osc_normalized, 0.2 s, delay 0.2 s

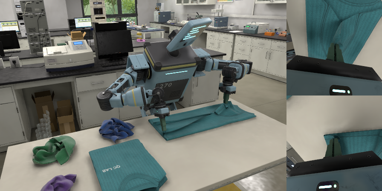R 461 -239 849, 37 0 -93, -93 0 -37, 2. L 369 274 888, 0 0 -100, 100 1 0, 3. Base. Camera 1482 -754 1516, -87 33 -37, 37 93 -3

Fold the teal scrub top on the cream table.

[-0.021, 0.000, -0.058, -0.005, -0.035, 0.000, 0.96, -0.038, 0.002, -0.145, 0.000, 0.000, 0.000, 0.96, 0.000, 0.000, 0.000]
